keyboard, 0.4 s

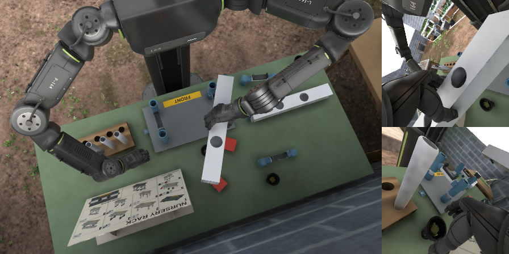R -229 1129 151, 0 100 0, 81 0 59, 72, tips 13 -3 104, 18 82 105, 3 82 105, -11 82 102, -24 82 89. L 95 897 239, -6 94 -34, 98 -1 -20, 50, tips 12 -11 105, 18 -73 105, 4 -73 105, -10 -73 102, -23 -71 92. Base. Camera 1215, 0 97 25, 100 0 0

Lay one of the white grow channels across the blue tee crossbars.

L> a44 f8 w46 e17 x15 thumb 1 -1 0
